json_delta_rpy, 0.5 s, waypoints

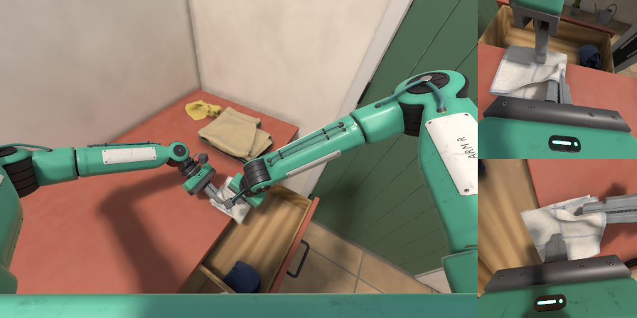R 478 0 837, 17 26 -95, 54 79 31, 0. L 476 70 854, -44 -66 -62, -85 53 3, 2. Base. Head 0 48. Camera 134 1 1444, 67 0 -75, 0 -100 0

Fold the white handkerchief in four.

{"right": {"position": {"x": 0.2, "y": -0.1, "z": -0.5}}, "left": {"position": {"x": 0.7, "y": 2.6, "z": 3.0}, "rotation": {"roll": 6.6, "pitch": 6.6, "yaw": 8.7}, "grip": 0.00}, "base": {"forward": 0.2, "left": 0.3, "turn_left": -0.1}, "head": {"pan": -0.1, "tilt": 0.0}}
